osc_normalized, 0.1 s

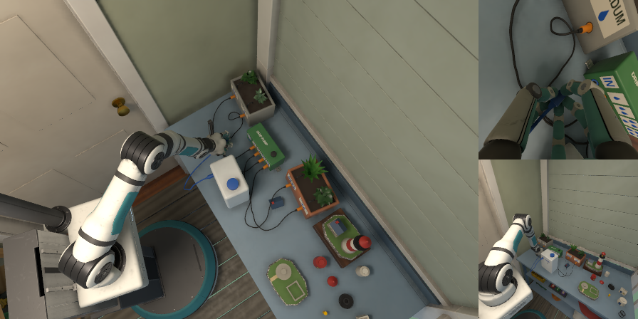R 573 413 57, 49 29 -82, 35 -93 -11, 11, tips 0 -14 146, 19 -6 144, 7 12 146, -7 11 145, -17 -6 144. Base. Camera 507 -165 1474, 7 32 -95, 95 -32 -4

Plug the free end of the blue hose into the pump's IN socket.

[0.063, -0.047, -0.009, -0.021, -0.079, -0.054, 0.81, 0.000, 0.000, 0.000, 0.000, 0.000, 0.000, 0.000, 0.000, 0.000, 0.000, 0.000, 0.000, 0.000, 0.000, 0.000, 0.000, 0.000, 0.000]
